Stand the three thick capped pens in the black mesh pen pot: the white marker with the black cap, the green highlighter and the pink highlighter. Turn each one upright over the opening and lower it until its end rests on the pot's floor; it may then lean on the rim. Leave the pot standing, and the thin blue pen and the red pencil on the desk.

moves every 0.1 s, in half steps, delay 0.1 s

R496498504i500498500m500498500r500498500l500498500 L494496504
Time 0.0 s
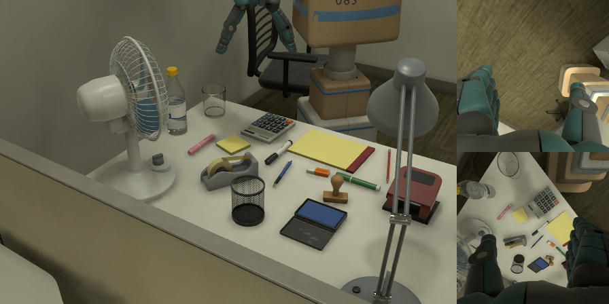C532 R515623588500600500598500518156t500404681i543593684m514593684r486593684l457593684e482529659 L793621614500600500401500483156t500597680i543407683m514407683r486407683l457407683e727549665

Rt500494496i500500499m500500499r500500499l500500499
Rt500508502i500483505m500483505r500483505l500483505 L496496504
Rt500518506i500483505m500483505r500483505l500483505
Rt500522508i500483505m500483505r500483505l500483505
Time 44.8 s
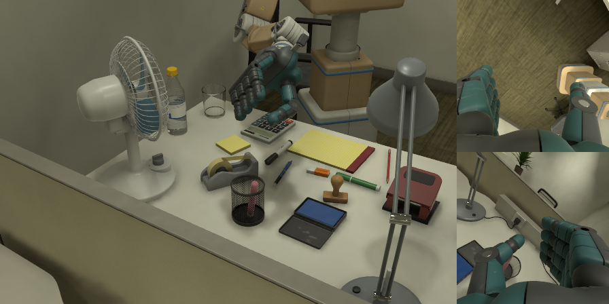C532 R515628499469529409417445511034t500468680i543528683m514528683r486528683l457528683e514633636 L792589615500600498401500484156t500597680i543407683m514407683r486407683l457407683e727518669

R533510515524496503500t500504500i500496500m500496500r500496500l500496500
R553520524536492505500t500501500i500499500m500499500r500499500l500499500
R567530531544490506500t500504499i500499500m500499500r500499500l500499500
R575536533548488504500t500499500i500501500m500501500r500501500l500501500
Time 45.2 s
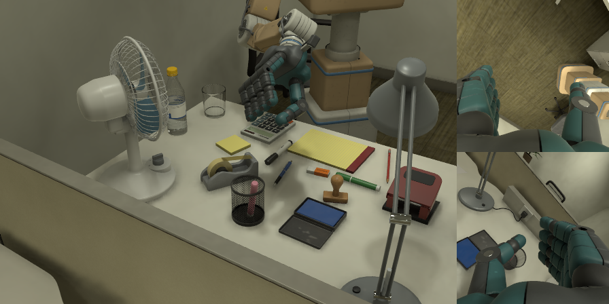C532 R523631502471544415419442498027t500471680i543524683m514524683r486524683l457524683e518632633 L792589615500600498401499484156t500597680i543407683m514407683r486407683l457407683e727518669

R577544533548486504500t500503500i500499500m500499500r500499500l500499500
R577548533548486502500t500506498i500497499m500497499r500497499l500497499
R577550535548484500500t500508498i500496499m500496499r500496499l500496499
R577552535548482500500t500500501i500500501m500500501r500500501l500500501
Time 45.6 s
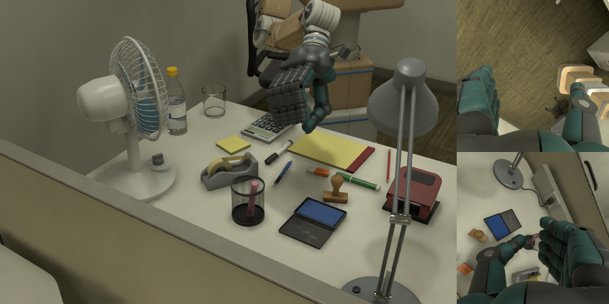C532 R540642510477570432422445470025t500473680i543524683m514524683r486524683l457524683e530630626 L792589615500600498401500484156t500597680i543407683m514407683r486407683l457407683e727518669

R575556533546482498500t500499500i500501500m500501500r500501500l500501500
R575558531544480496500t500497502i500502501m500502501r500502501l500502501
R573560531542480496500
R571564533540480494500t500498501
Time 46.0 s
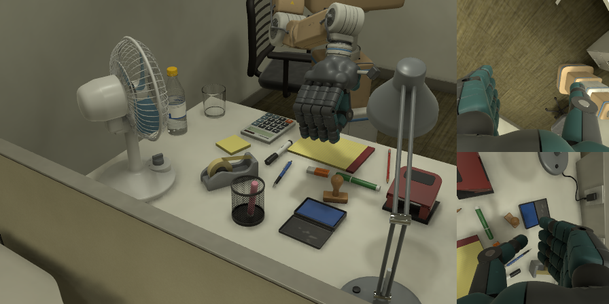C532 R557655517485589457428460443022t500475679i543523683m514523683r486523683l457523683e541625619 L793589615500600498401500484156t500597680i543407683m514407683r486407683l457407683e727518669

R565566531538480491500
R561572528536480491500
R553568522530482491500
R541562520524486491500
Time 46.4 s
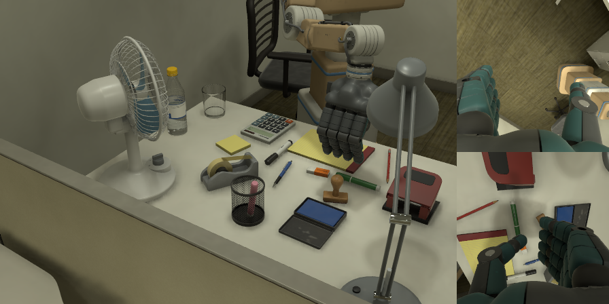C532 R573671523494599484438484424024t500474680i543524684m514524684r486524684l457524684e550617612 L793589615500600497401500484156t500597680i543407683m514407683r486407683l457407683e727518669

R525548515518490493500
R514532511510494494500
R504514506
R500502506500500498500
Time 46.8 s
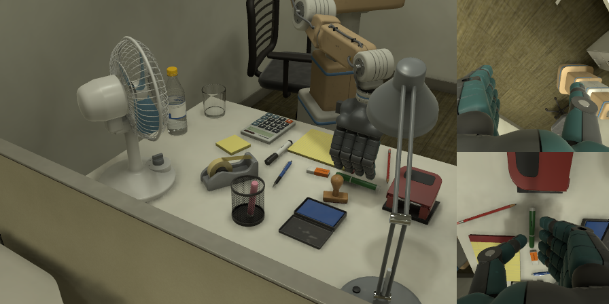C532 R580683526499600500444499417025t500474680i543524684m514524684r486524684l457524684e556609606 L793589615500600498401500484156t500597680i543407683m514407683r486407683l457407683e727517670

hold
hold
R496496504
hold
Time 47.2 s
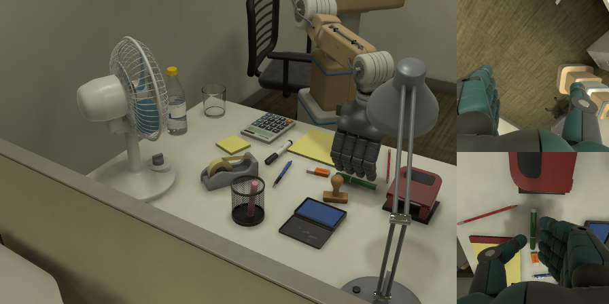C532 R581684526500600500444500417025t500474680i543524684m514524684r486524684l457524684e556608606 L793589615500600498401499484156t500597680i543407683m514407683r486407683l457407683e727517670

hold
R496512504
R494530504
R496538504500502500500
R498532504
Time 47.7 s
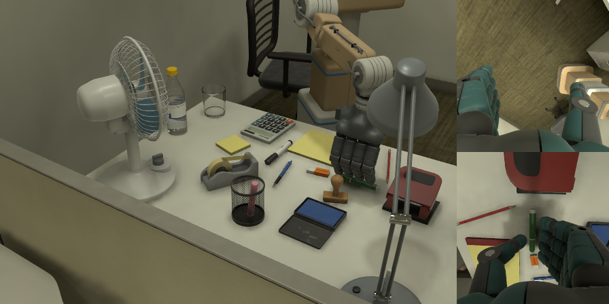C532 R580688526500600500444500417025t500474680i543524684m514524684r486524684l457524684e557606605 L792589615500600498401499484156t500597680i543407683m514407683r486407683l457407683e727517669

R496518508
R496502512
hold
hold
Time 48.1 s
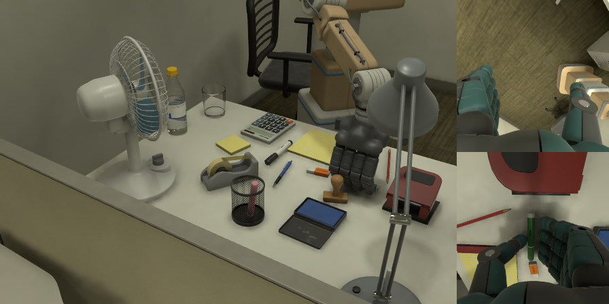C532 R580694525499600500443500418025t500474680i543524684m514524684r486524684l457524684e561597601 L793590615500600498401499484156t500597680i543407683m514407683r486407683l457407683e727517670

hold
R495494514
hold
hold
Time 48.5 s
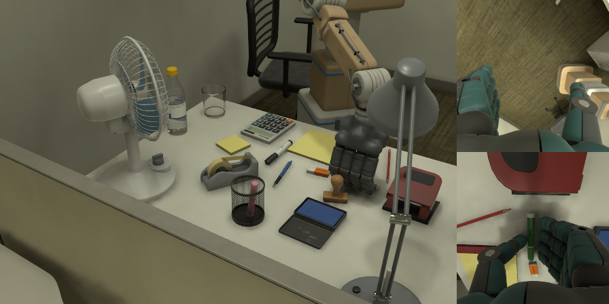C532 R580694525499600500443500418025t500474680i543524684m514524684r486524684l457524684e561597601 L792589615500600498401499484156t500597680i543407683m514407683r486407683l457407683e727517670

hold
hold
R495490514e498512504 L492498508
Re492534512 L492504508e499522486
Re492544512 L492510508e501530484
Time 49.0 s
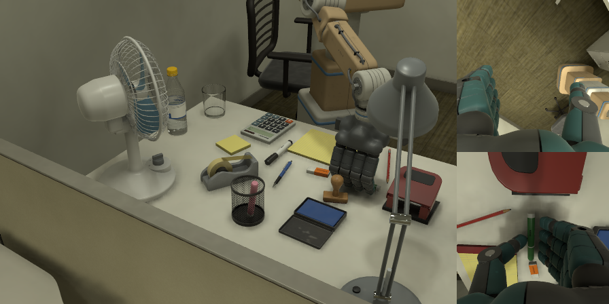C532 R581693525499600500443500418025t500474680i543524684m514524684r486524684l457524684e560598601 L792590615500600498401499484156t500597680i543407683m514407683r486407683l457407683e727517670

Re494538508 L494516506e501536484
Re498530502 L494518506e501540482
R496494506e500522496 L494520506e501538484
R496496506e502512494 L494516506e501534484
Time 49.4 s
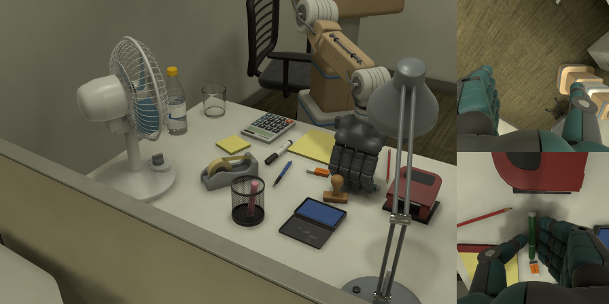C532 R580693526499600500443499418025t500473680i543524684m514524684r486524684l457524684e557611605 L792594615500600498401499484156t500597680i543407683m514407683r486407683l457407683e727522670

Re506500492 L494508506e499528484
L492500506
hold
hold
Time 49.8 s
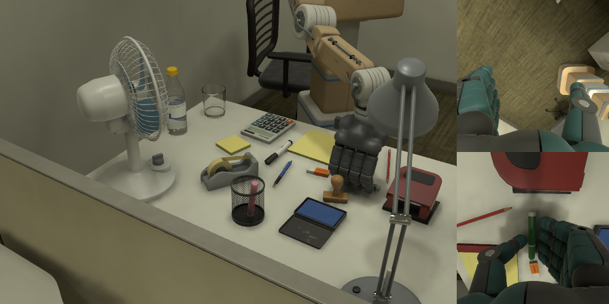C532 R580693526500600500443500418025t500473680i543524684m514524684r486524684l457524684e556615605 L792597615500600498401499484156t500597680i543407683m514407683r486407683l457407683e727525670

hold
hold
R498500506t500502500i500497500m500497500r500497500l500497500
R498504508t500505500i500494500m500494500r500494500l500494500
hold
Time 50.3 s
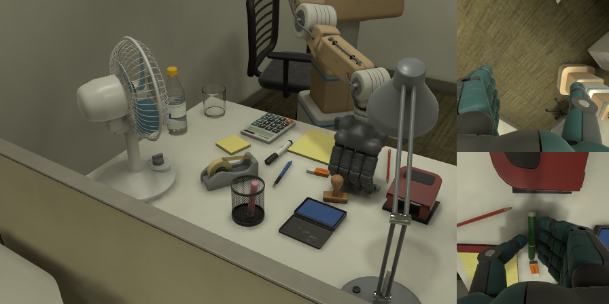C532 R580694526499600500443500418023t500474680i543523684m514523684r486523684l457523684e556615605 L792597615500600498401499484156t500597680i543407683m514407683r486407683l457407683e727525670

Rt500505500i500494500m500494500r500494500l500494500
Rt500505500i500494500m500494500r500494500l500494500
Rt500505500i500495500m500495500r500495500l500495500
Rt500505500i500494500m500494500r500494500l500494500
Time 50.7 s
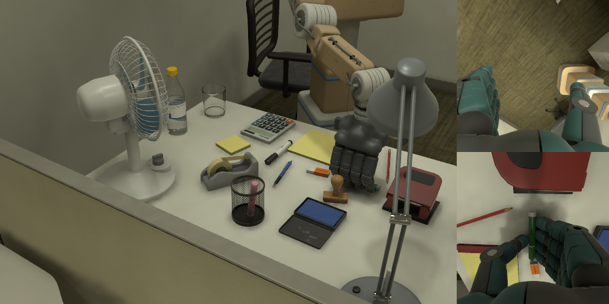C532 R580694526500600500443500418012t500478680i543516684m514516684r486516684l457516684e556615605 L792597615500600498401499484156t500597680i543407683m514407683r486407683l457407683e727525670

Rt500500499i500499500m500494500r500494500l500499500
Rt500503499i500498499m500498499r500498499l500498499
R496502506t500508497i500498498m500498498r500498498l500498498
Rt500513495i500496498m500496498r500496498l500496498
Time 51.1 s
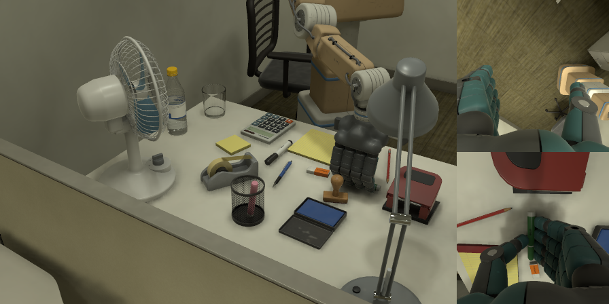C532 R580694526500600500443500418010t500477681i543513684m514513684r486513684l457513684e556615605 L792597615500600498401499484156t500597680i543407683m514407683r486407683l457407683e727525670

Rt500514495
Ri500495498m500495498r500495498l500495498
hold
hold
R498494508500494502500
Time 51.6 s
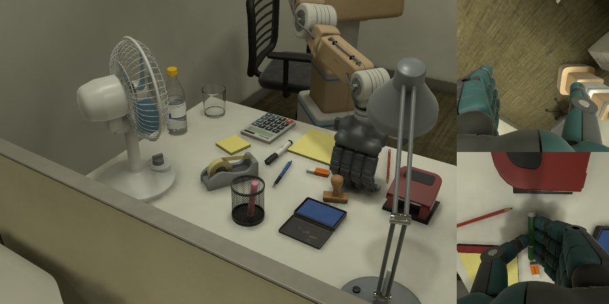C532 R580694526500600500443500418008t500479680i543513683m514513683r486513683l457513683e556615605 L792597615500600498401499484156t500597680i543407683m514407683r486407683l457407683e727525670

R500486508500488502500
R504482510498478500500
R504482512500468500500
R504486512500462500500
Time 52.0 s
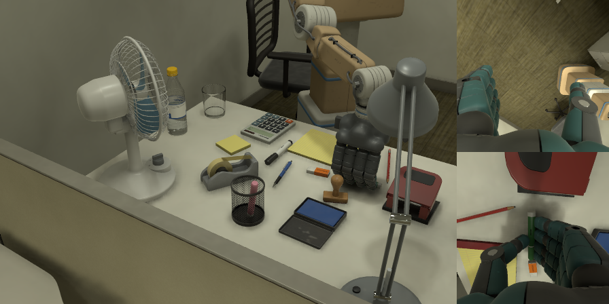C532 R581692526499600499451499413008t500479680i543513683m514513683r486513683l457513683e556617606 L792597615500600498401499484156t500597680i543407683m514407683r486407683l457407683e727525670

R506488510500460500500
R502496510502458500500
R500496504500458500500
R496498502500458498500
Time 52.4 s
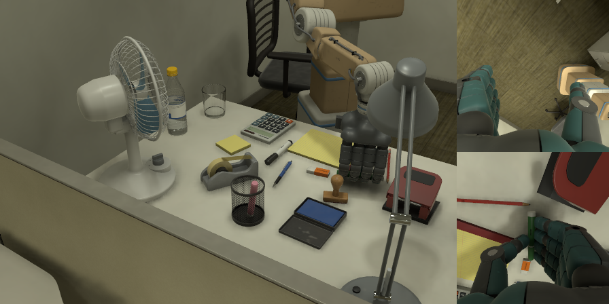C532 R582691528499600499480499402008t500479680i543513683m514513683r486513683l457513683e556618608 L792597615500600498401499484156t500597680i543407683m514407683r486407683l457407683e727525670

R494502502500460498500
R492502500500464500500
R494504500500472500500
R494506502500480500500
